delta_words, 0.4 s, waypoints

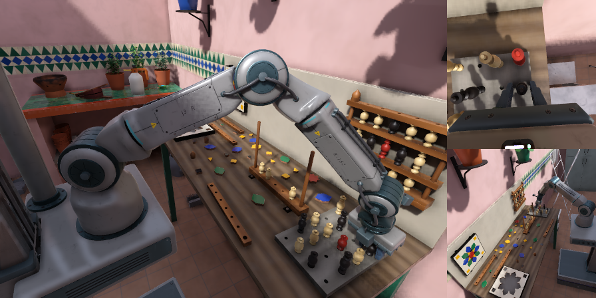R 400 523 410, 30 94 16, 46 0 -89, 35. Base. Camera 564, 0 48 88, 100 -1 0

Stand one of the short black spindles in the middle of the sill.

R right 1 up 4 close 35 B500500500
